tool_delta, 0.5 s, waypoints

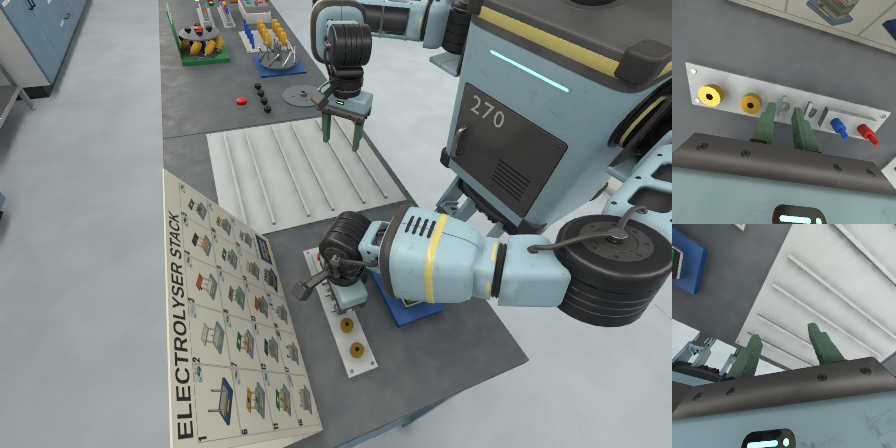R 37 436 625, 0 100 -1, -91 0 42, 65. L 39 589 287, 0 100 0, -36 0 93, 24. Base. Camera 619, 4 76 64, 100 -6 0

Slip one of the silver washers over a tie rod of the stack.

R500500500500500499500 L502501516500500500500 B500500500
